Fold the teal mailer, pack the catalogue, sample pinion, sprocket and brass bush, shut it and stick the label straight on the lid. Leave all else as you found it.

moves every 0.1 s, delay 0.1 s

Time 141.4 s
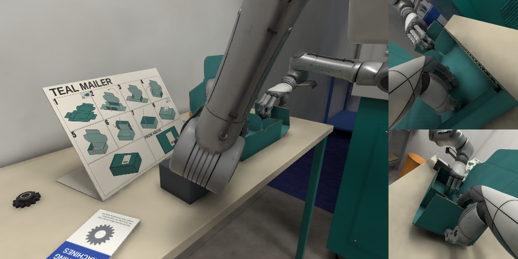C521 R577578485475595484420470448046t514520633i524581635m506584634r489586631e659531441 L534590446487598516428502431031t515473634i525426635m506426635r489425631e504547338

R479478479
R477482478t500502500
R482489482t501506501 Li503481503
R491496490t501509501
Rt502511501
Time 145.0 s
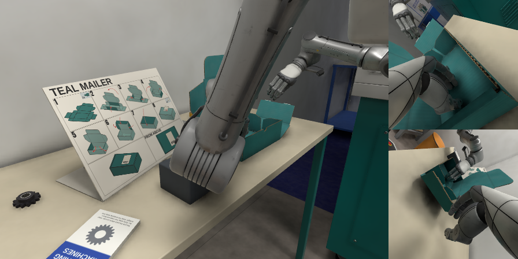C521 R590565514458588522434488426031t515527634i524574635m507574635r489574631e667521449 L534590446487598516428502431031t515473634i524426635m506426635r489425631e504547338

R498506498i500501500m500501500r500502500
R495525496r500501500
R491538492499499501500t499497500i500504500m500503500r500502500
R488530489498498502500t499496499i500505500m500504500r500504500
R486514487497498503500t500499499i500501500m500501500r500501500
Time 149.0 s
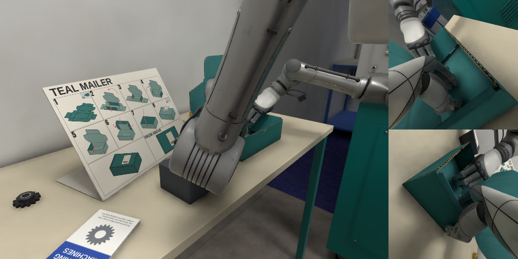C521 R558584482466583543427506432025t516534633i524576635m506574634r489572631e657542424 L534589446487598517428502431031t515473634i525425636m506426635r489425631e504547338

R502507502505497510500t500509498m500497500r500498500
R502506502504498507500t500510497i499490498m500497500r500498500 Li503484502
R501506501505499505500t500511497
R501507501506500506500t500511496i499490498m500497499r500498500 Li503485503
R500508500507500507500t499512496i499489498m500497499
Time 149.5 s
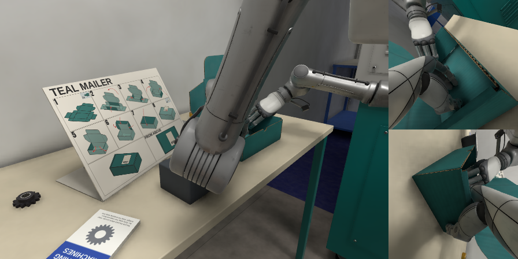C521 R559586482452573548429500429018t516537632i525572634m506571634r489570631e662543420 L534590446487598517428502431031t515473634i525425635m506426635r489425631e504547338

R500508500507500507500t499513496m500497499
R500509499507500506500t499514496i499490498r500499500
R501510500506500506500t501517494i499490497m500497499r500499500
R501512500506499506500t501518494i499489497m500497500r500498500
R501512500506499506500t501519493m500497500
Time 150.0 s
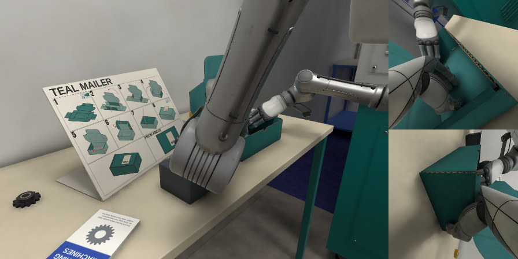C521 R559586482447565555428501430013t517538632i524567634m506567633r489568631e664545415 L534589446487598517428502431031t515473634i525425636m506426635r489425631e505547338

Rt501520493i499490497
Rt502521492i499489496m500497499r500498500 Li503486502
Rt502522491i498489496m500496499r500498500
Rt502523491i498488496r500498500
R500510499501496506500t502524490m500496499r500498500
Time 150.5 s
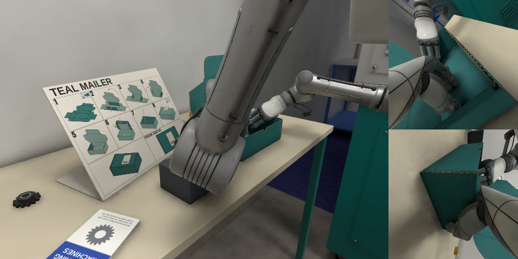C521 R559586483449564558427503432007t517540632i525563633m507564633r489565631e663545414 L534589446487598517428503431031t515473634i525425636m506426635r489425631e505547338

R499507499497496503500t502526490i499488496 Li503487502
R499504499495496500500t503526488i499488495m499496498
R498501499494496497500t503528488i498487495m499495499r500499500
R498501499495497498500t503529487i498485494m500494498r500498500
R498501498497498499500t503529487i498484494m500493498 Li503485502
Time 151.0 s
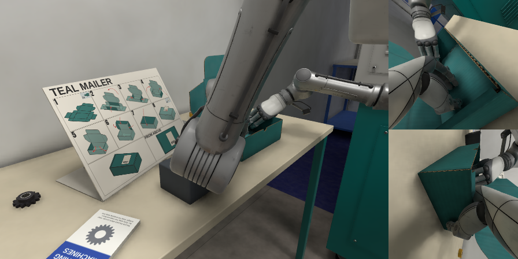C521 R559586483452570552428502431004t517542632i524562634m506562633r489563631e663544418 L534589447487598517428502431030t515473634i525427635m506426635r489425631e505548338

Rt503530486i498483493m500493497r500494498 Li503484502
Rt503530485i497482492r500493497
R498504497501500503500t503531484e498503493
R498506497504500506500t503528487i499485493m500494498r500496498e500505488
R498507497506500507500t502526488i500486494m500495498
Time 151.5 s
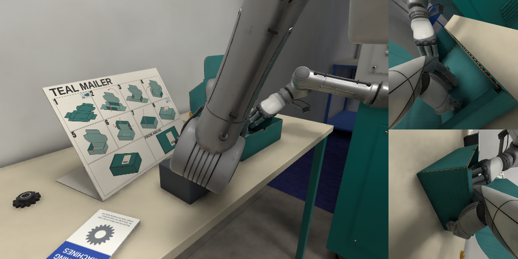C521 R559586483451571550429501430003t517542632i523561634m506562633r489562631e663543419 L534589447487598517428502431030t515473634i525427635m506426635r489425631e505547338

R499508497506500506500t502524489i499488495r500497499 Li503484501
R499510497505499506500t502520492i498491497m500498499
R499512497506499507500t501516494i498494497m500499499
R499512498506498507500t501514495i499495498r500498499
Rt501512496i500496498m499500500 Li502486503
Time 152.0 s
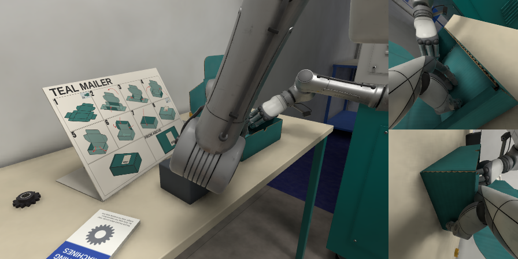C521 R559586483448565555428501431004t517541633i524561634m507562634r489561631e664545415 L534590446487598517428502431031t515473634i525425635m506426635r489425631e505547338

Rt501512496i500497499 Lt500496499i500496501m500501500
R499511498505498507500t501515495i500495498m500499500 Lt501492498i500501500m500502499
Rt501518493i499493497m500498499 Lt500501500i500501501m500499500
Rt502519493
R498509497t502519493i499492497m500497499 L497509497i501499502
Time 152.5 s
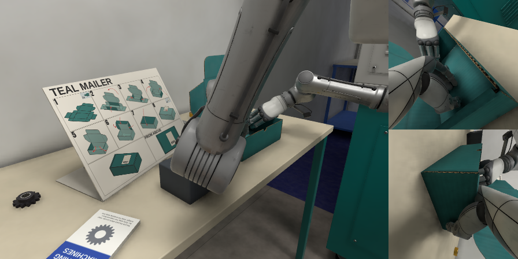C521 R559586483448564557427502431005t517540633i525561634m506562634r489561631e664545414 L534590446487598517428502431025t516468633i524427634m506427635r489425631e505548339

R496506495t502520492 L494509494t499504501i502497502e503502495
R490505489t502521492i499491497r500497499 L489509489t500501500e499501490
R483505481t502521492i498492497 L483510482
R477505475504497506500t502520493r500498499 L477510477t500499500
R475505472t502519493i499495498m500499499 L474510475
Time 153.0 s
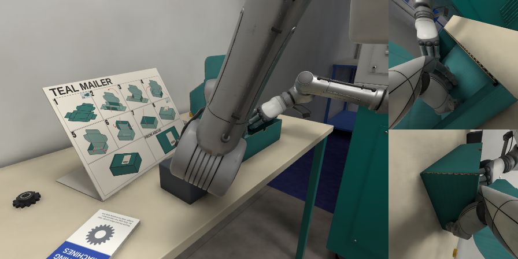C521 R557586481447563557428501431005t517539633i525560634m506561634r489561631e662546412 L532589444488598517428503431033t515473634i525423636m506425635r489425631e504548335

R475505473t501517495i500496499e487509479 L474511476i500503500
R476505474t501515495i500498499m500501500r500499500 L474511478i500505500
R476505474t501514496 L474511478i499505500
R477505474t501513496i500499500 L474510477i499506500
R481505479t501513496i500501500m500501501 L479511481i498507499
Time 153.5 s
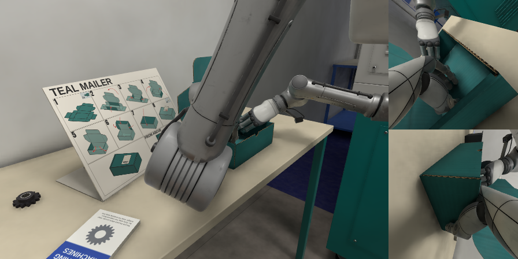C521 R546586470445562556429501430007t516537634i524559633m506561633r489560631e655550406 L522589433488598517427503431033t515473634i527422636m506425635r489425631e496545324

R489505486t501513496 Li499508499
Rt501512496 Li498509499
Rt501512496 L495510498i499509499
Rt501513496 Li498509499
R498504497501499501500t501512497r500501500 L494506497i499509499
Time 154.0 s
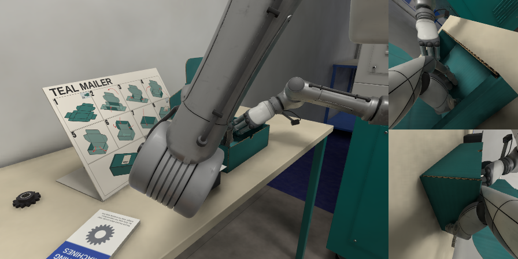C521 R541586466445561557429501430009t516536634i524559633m506562634r489560631e652551402 L518589429488598517427503431032t515473634i525423636m506425635r489425631e493543320

R498502499498497499500t501507498i500503501m500501500r500503500 L494498497t500501500
R498500501496496497500t500499500i501507502m500505501r500508501 L495488497t500502500i499508499m500499500r500499500
R499497503495496496500t500499500i501505502m500503501r500504501 L499475498t500499500m500501500r500500501e497498501
R500493503494497495500t499494500i501506501m500505501r500506500 L501463495t500503500i500493500m500497500r500497500e494496502
R502490501494497494500t499496500i500503500m500502500r500502500 L502454493t500501500m500499500r500499500e490494503
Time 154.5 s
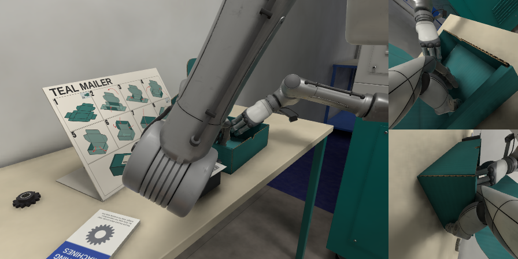C521 R540586466447568551432501427012t516537634i525565635m506566635r489566631e651549408 L516585428486598515428501431029t515474634i524432635m506425635r489424631e492543319

R503486499494498493500t499496500i500504500m500503500r500504500 L500457493500498500500t500503500i501492500m500497500r500498500
R504481498493499493500m500502500e493495513 L499468494499495499500t500501500
R506475497492500491500t499497500i500503500m500504500r500504500 L498480494498492498500t500503500i500496500m500497500r500497500
R510471497489500488500i500503500 L498488494498490497500t500501500
R515468498488500486500t499496500i500503500m500503500r500503500 L499493494499490497500t499503500i500497500m500497500r500497500
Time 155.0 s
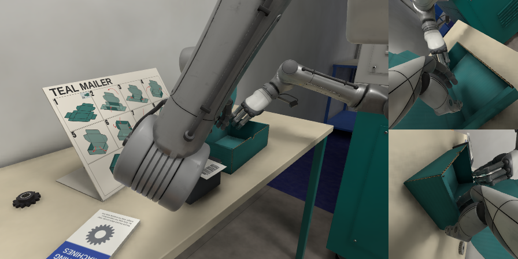C521 R542579466455579540434500425022t515532634i525570635m506570635r489570631e649547415 L516567425486598513432501426038t514476634i525423635m506422635r489422631e489541320

R519468500487500486500t500498500 L498495494499490497500t500501500
R520471502486501486500t499496500i500503500m500503500r500503500 L498497495498489497500t499504500i500497500m500497500r500497500
R521475506486504486500t500498500e492486526 L498498495498489497500t500501500i500498500r500498500
R520482511487507487500t499496500i500503500m500504500r500504500 L497498495498489498500t499503500i500497500m500497500r500497500
R519490516488511489500t500498500m500502500r500502500 L497499494499489498500t500501500i500499500m500499500r500499500
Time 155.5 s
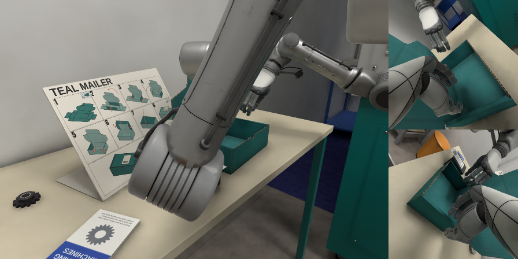C521 R552565466476595522432500427031t515527634i525574635m506574635r489575631e647540429 L514564422490599508448502415045t514480634i525418635m506418635r489418631e494543317

R518497520489513491500t499496500i500503500m500503500r500503500 L498500494499489497500t499504500i500497500m500497500r500497500
R517501522490515492500t500498500 L498500494499489497500t500501500i500499500m500499500r500499500
R513504526491516493500t499497500i500503500m500503500r500503500 L497500495498489497500t499503500i500497500m500497500r500497500
R508505531492517494500t500499500 L497500495498489498500t500500499i500499500m500499500r500499500
R500508538494517496500t499497500i500503500m500503500r500503500 L497500495498489498500t499504500i500497500m500497500r500497500
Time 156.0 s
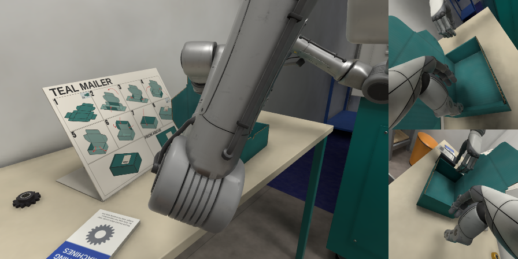C521 R562563476495600506417499444038t514524634i525578635m507578635r489579631e646536435 L513564420494600504465502406051t513482634i525416635m506415635r489415631e500546314

R492510544497517497500t500499500 L497500494499488497500t500501500i500499500m500499500r500499500
R485513547499517499500t499496500i500503500m500503500r500503500e473487516 L497500494499488497500t499504500i500497500m500497500r500497500
R481513549501516500500t499494500i500506500m500506500r500506500e469485516 L497500494499489497500t499506500i500494500m500495500r500494500
R484509537502512500500t499491500i500509500m500509500r500509500 L498500495498492498500t499509500i500491500m500491500r500491500
R492504517t498489500i500511500m500510500r500511500 L499500497499496499500t498511500i500489500m500490500r500489500
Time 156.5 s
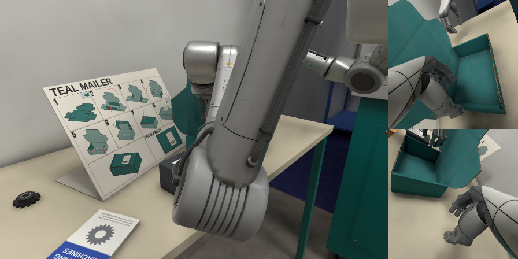C521 R557569498500600498404500471047t513519634i525583635m507583635r489583632e635530444 L511564417499600501485501401059t512487634i525412635m506411635r489411631e507548312

Rt499491500i500509500m500509500r500509500 Lt498511500i500489500m500489500r500489500
L501499499t498511499i500489500m500489500r500489500
Lt498511500i500490501m500489500r500489500
Lt498511499i500492501m500489500r500490500
Lt499510497i500490497m500489498r500489498
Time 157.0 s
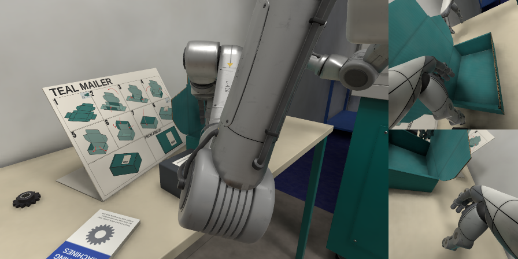C521 R555570503500600500403500476070t512508634i525594635m507594635r489595632e633528445 L511565416500600500489500401094t510504634i525394636m506394635r489394631e508548312

Li500494497
hold
L501499499
R501499499
hold
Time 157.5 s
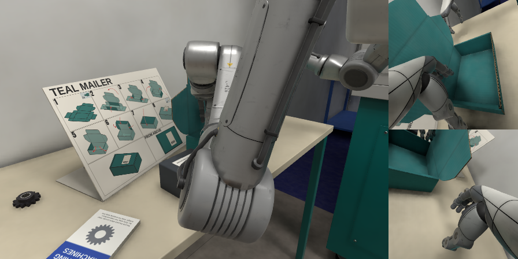C521 R555570503500600500403500476071t512508634i525595635m507595635r489595632e633528445 L511565417500600500489500401104t508513631i525389635m506384634r489383630e508548312

R501498499 L500498499
R501493499e499494501 L500493499e502496503
R501485499e499485501 L501486499e502487503
R500479499e498478501 L501480499e501480502
R500479499e498478501 L501479499e500479501
R500485499e498483501 L500485499e500484502
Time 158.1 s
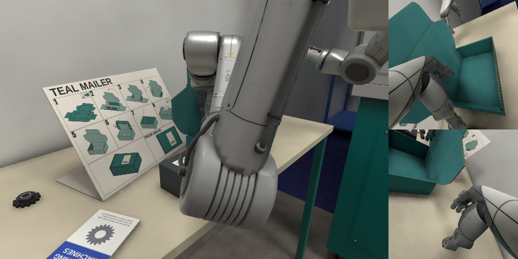C521 R555564503500600500403500476071t512508634i525595635m507595635r489595632e633524445 L511558417500600500489500401104t508514631i525389635m506384634r489383630e509544312

hold
hold
R501499499 L501499500
R501498499
hold
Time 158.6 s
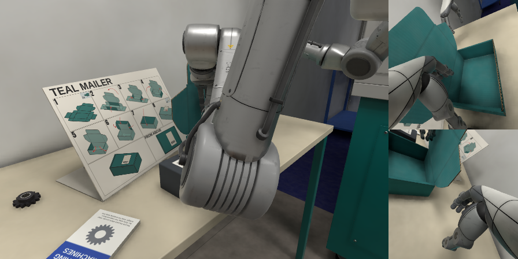C521 R555562503500600500403500476071t512508634i525595635m507595635r489595632e633520445 L511556417500600500489500401104t508514631i525389635m506384634r489383630e509540312

R501499499
R502499499500501500500 B500500501
R503499499 L501499500 B500500502
R505499500500501500500 L502499501500501500500 B500499504
R506499500500501500500 L503499502 B501498506
R508499500 L504500502500502500500 B501498507
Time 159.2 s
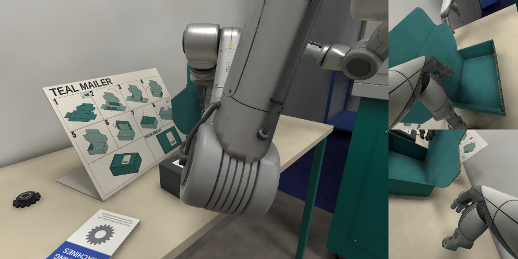C521 R555562503500600500403500477071t512508634i525595635m507595635r489595632e633520445 L511556417500600500489500401104t508514631i525389635m506384634r489383630e509540312

R509500500500502500500 L504500503500502500500 B501498508
R510500500 L504499503500502500500 B501498510
R511498500500502500500 L505499503500502500500 B501498511
R513498500500503500500 L506499504500502500500 B501497513
R514499500500503500500 L506499505500503500500 B501497514
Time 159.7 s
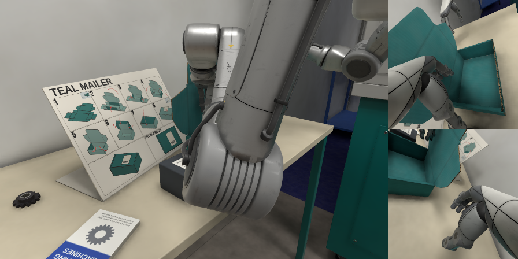C521 R555561503500600500403500476071t512508634i525595635m507595635r489595632e634521446 L511556417500600500489500401104t508514631i525389635m506384634r489383630e510540313

R515500501500503500500 L507499506500503500500 B501496515
R517500502500503500500 L507499506500503500500 B501496516
R518499501500503500500 L507500506500504500500 B502496518
R519499500500504500500 L508499507501504500500 B502496519
R519499501500504500500 L507499507501504500500 B502495520
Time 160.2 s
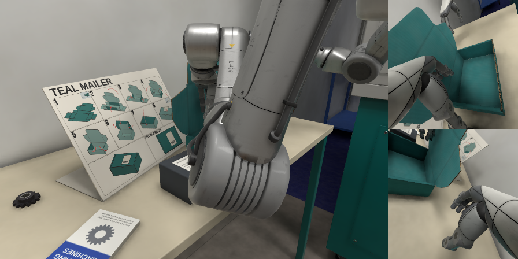C521 R555562503500600500403500476071t512508634i525595635m507595635r489595632e636523448 L511556416500600500489500401104t508514631i525389635m506384634r489383630e512540313

R520500501500504500500 L508499508500504500500 B502495521
R521498501500504500500 L509499508500504500500 B502495521
R522500501500504500500 L509499509500504500500 B502495522
R523499501500505500500 L509499508500504500500 B502495523
R524499501500505500500 L510499508500505500500 B502495524
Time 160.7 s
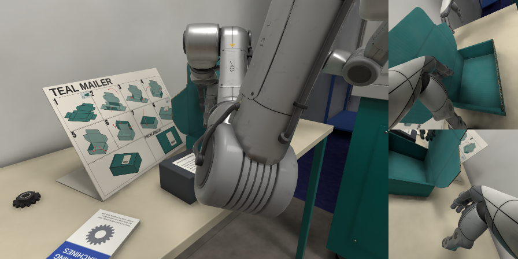C521 R555562503500600500403500476071t512508634i525595635m507595635r489595632e637526450 L511556417500600500489500401104t508514631i525389635m506384634r489383630e514540313

R524499502500505500500 L510499509501505500500 B502494525
R524499502500505500500 L510499509501505500500 B502494525
R525500502500505500500e514504493 L510500509500505500500 B503494525
R525499501500505500500 L510500510500505500500 B503494525
R525499501500505499500 L510499510500505500500 B503494526
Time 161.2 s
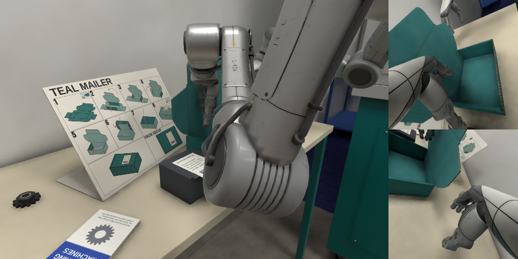C521 R555562503500600500403500477071t512508634i525595635m507595635r489595632e639528452 L511556416500600500489500401104t508514631i525389635m506384634r489383630e517540313

R526499501500505499500 L510499510500505500500 B502494527
R526499501500505500500 L510499509500505500500 B502494527
R526500501500505500500 L510499509501505499500 B502494526
R525499502500505500500 L511499509501505499500 B503494526
R524499502500505500500 L510499510500505500500 B503494526
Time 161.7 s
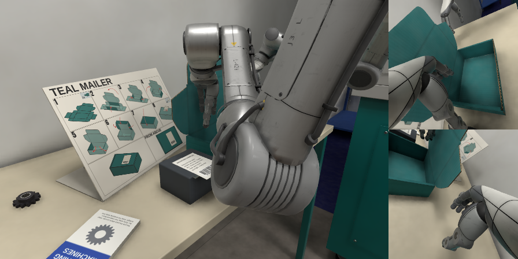C521 R555562502500600501403500476071t512508634i525595635m507595635r489595632e641530454 L511556416500600500490500401104t508514631i525389635m506384634r489383630e520540313

R524500501499505500500 L509500510500505500500 B502494526
R524499501500505499500 L510500509500505500500 B502494525
R525498501500504499500 L510499508501505500500 B502494524
R524499501500504500500e515502492 L510498508501505500500e500500511 B502495524
R522500501500504500500e514503491 L509499508500505500500 B502495524
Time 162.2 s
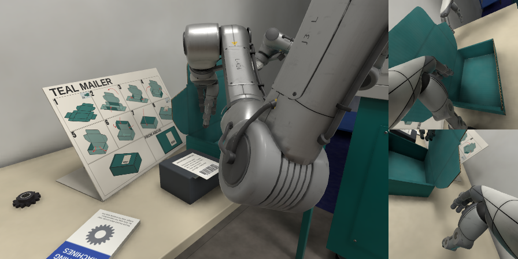C521 R555561503500600500403500476071t512508634i525595635m507595635r489595632e642531457 L510556416500600500489500401104t508514631i525389635m506384634r489383630e522539313

R521499501500505500500 L509499508500504500500 B502495523
R521499501500505500500 L508500507500504500500i500495498 B502495522
R521499501500504500500 L508499508500504500500 B502495521
R520499500500503499500 L508499507500504500500 B502495520
R519499501500503499500 L508499507500504500500 B502495519
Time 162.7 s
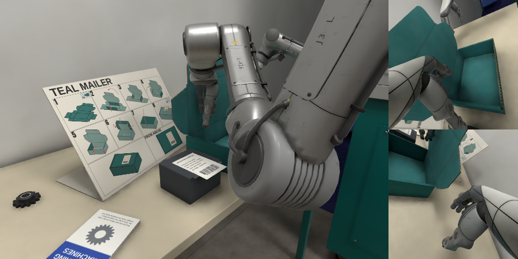C521 R554562502500600500403500476071t512508634i525595635m507595635r489595632e643532458 L510556416500600500490500401104t508514631i524388635m506384634r489383630e526539314

R517499501500504500500 L507499506501503500500 B502496518
R516499500500504500500 L506499505501503500500 B502496517
R515499500500503500500 L506499504500503500500 B501497515
R514499500500502500500 L505499504500503500500 B501497514
R513499500500502500500 L505499504500503500500 B501497513
